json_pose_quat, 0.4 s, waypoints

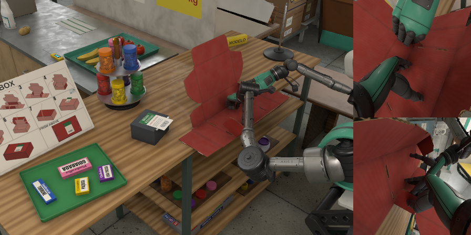R 624 -147 949, 77 14 -62, -19 98 -2, 1, tips 14 28 124, 18 44 123, 4 44 124, -12 45 120, -28 49 109. L 586 -42 906, 2 -1 -100, -79 61 -2, 95, tips 15 7 124, 21 -103 125, 4 -103 126, -12 -104 122, -27 -101 104. Base. Camera -115 1103 1820, 56 -60 -58, -73 -68 -1
{"right": {"position": [0.624, -0.147, 0.949], "rotation": [0.435, -0.091, 0.895, 0.032], "gripper": 0.001, "thumb": [0.014, 0.028, 0.124], "index": [0.018, 0.044, 0.123], "middle": [0.004, 0.044, 0.124], "ring": [-0.012, 0.045, 0.120], "little": [-0.028, 0.049, 0.109]}, "left": {"position": [0.586, -0.042, 0.906], "rotation": [0.005, -0.444, 0.896, -0.010], "gripper": 0.095, "thumb": [0.015, 0.007, 0.124], "index": [0.021, -0.103, 0.125], "middle": [0.004, -0.103, 0.126], "ring": [-0.012, -0.104, 0.122], "little": [-0.027, -0.101, 0.104]}, "base": [0.000, 0.000, 0.000]}

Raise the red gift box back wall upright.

{"right": {"position": [0.612, -0.135, 0.931], "rotation": [0.364, -0.130, 0.921, 0.052], "gripper": 0.000, "thumb": [0.018, 0.043, 0.120], "index": [0.020, 0.040, 0.121], "middle": [0.005, 0.043, 0.123], "ring": [-0.012, 0.045, 0.121]}, "left": {"position": [0.588, -0.039, 0.894], "rotation": [-0.007, -0.447, 0.895, 0.008], "gripper": 0.096, "thumb": [0.016, 0.006, 0.124], "middle": [0.001, -0.108, 0.126], "little": [-0.028, -0.102, 0.103]}}
